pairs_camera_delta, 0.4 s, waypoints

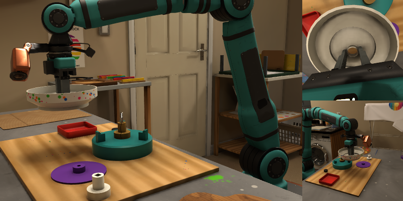R -250 -1 889, 2 98 18, 55 14 -82, 35. Camera 316, -2 -98 -18

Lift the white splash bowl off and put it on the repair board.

position x=-46 y=+102 z=+18 rotation rx=+0.0 ry=+0.0 rz=+0.5 grip=-6
